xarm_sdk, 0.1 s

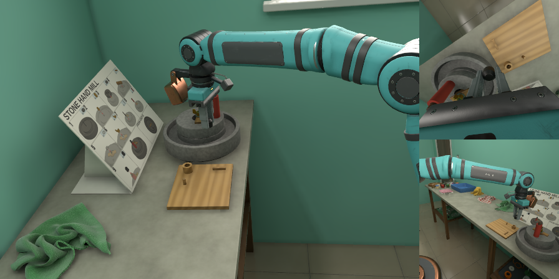R 779 -217 156, 0 0 -100, 3 100 0, 26. Camera 305 755 736, 38 -77 -51, -92 -38 -10
arm.set_servo_cartesian([778.7, -217.5, 156.1, 179.8, -0.2, 178.3])
arm.set_gripper_position(200)

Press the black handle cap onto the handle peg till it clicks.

arm.set_servo_cartesian([796.8, -287.4, 202.0, 180.1, -0.2, 178.3])
arm.set_gripper_position(0)
